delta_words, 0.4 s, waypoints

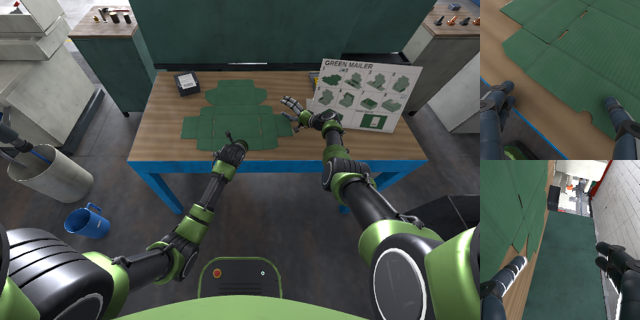R 215 682 724, -77 -2 64, -16 -96 -22, 100, tips 0 -59 145, 12 58 147, -12 58 147. L -55 757 528, -37 77 52, 83 2 56, 126, tips 0 73 145, 12 -72 146, -12 -71 147. Base. Head 0 58. Camera 1597, 0 85 53, 100 0 0

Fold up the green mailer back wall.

R right 0 close 1t500500500i500500500m500500500 L left 5 up 10 away 125 ccw 5 tipright 1t500500500i500500500m500500500 B500500500 E500500
